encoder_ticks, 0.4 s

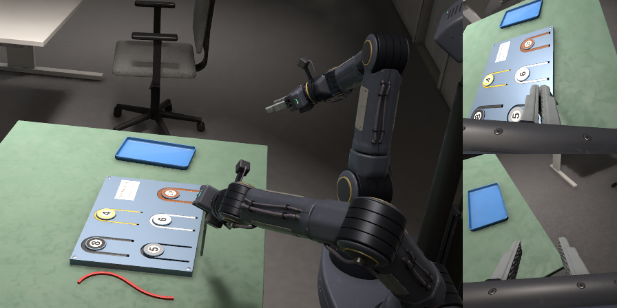R joints 78 -9 -11 114 71 43 75, 207 -629 166, 67 -47 -58, -58 -82 0, 50. L joints 7 37 44 101 5 27 85, 459 -106 152, 13 -81 -57, -88 18 -45, 3. Torso joints 387. Camera 659 1161 989, -16 -86 -48, -99 14 8
2939,1944,1926,3341,2858,2537,2899,50,2130,2470,2545,3198,2108,2354,3016,3,387

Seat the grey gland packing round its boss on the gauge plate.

2939,1944,1926,3340,2858,2537,2899,50,2088,2547,2498,3078,2090,2415,3017,0,387
